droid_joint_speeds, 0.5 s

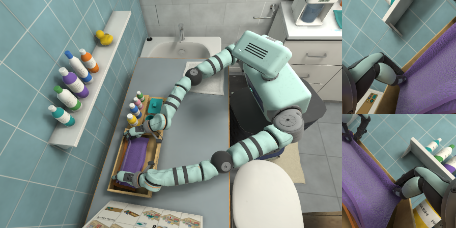R joints 113 12 -83 38 39 -60 100, 834 54 853, 59 -3 -81, 81 -4 59, 3, tips 13 34 103, 17 48 106, 3 51 104. L joints 96 35 -30 25 90 -30 -26, 902 233 853, 56 -18 -81, -77 25 -59, 3, tips 12 -29 104, 14 -42 105, 4 -47 105. Torso joints 78. Base. Camera 608 458 1693, -1 -50 -86, -97 21 -11

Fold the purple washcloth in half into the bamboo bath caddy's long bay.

[0.00, 0.00, 0.00, 0.00, 0.00, 0.00, 0.00, 0.91, -0.002, -0.032, 0.008, 0.001, 0.033, 0.007, 0.000, 0.017, 0.004, -0.03, 0.03, -0.03, 0.08, -0.04, 0.01, 0.09, 0.96, -0.004, 0.036, 0.008, 0.002, -0.036, 0.010, -0.001, -0.021, 0.003, 0.000, 0.000, 0.000, 0.000]
